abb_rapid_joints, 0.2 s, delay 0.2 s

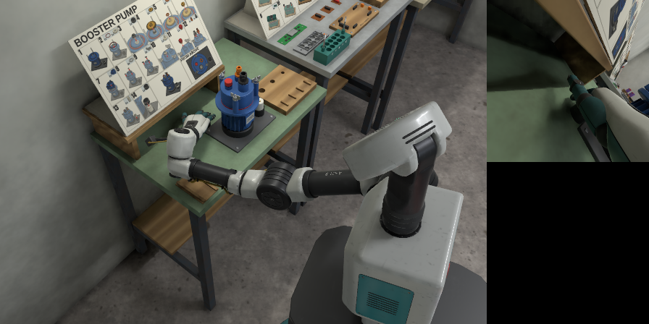R joints 58 -2 34 -58 -79 77, 669 -355 772, -5 -36 -93, 35 -88 32, 0, tips 55 104 74, 23 116 120, 4 117 124, -14 119 118, -34 109 99. Torso joints 232. Base. Camera 96 511 1898, 27 -57 -77, -90 -43 0
MoveAbsJ [58.5,-1.8,34.5,-58.1,-78.5,76.9], vmax, fine, tool0;
g_MoveTo 0.0;
Set_thumb [55.5,104.4,73.6];
Set_index [22.5,115.7,119.9];
Set_middle [3.9,116.9,123.9];
Set_ring [-14.1,118.6,117.9];
Set_little [-34.3,109.3,98.8];
Set_torso [232.4];
Set_base [0.0,0.0,0.0];

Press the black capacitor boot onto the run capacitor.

MoveAbsJ [57.6,-4.7,36.1,-59.9,-80.9,77.5], vmax, fine, tool0;
g_MoveTo 0.4;
Set_thumb [55.4,104.4,73.6];
Set_index [22.9,117.7,119.4];
Set_middle [3.2,113.9,123.7];
Set_ring [-13.3,119.6,116.4];
Set_little [-34.4,109.7,98.6];
